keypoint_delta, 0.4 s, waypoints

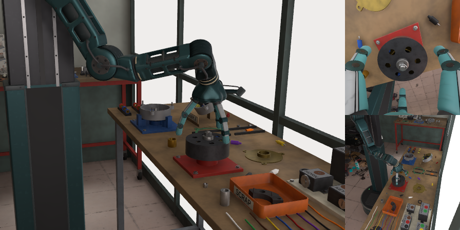R 110 372 1214, 0 100 0, -48 0 -88, 148, tips 0 -84 153, 73 42 153, -73 42 152. Base. Camera 480, 0 26 97, 100 -2 0

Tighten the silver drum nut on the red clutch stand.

R500440500499500500501500500t500500500i500500500m500500500 B500500500
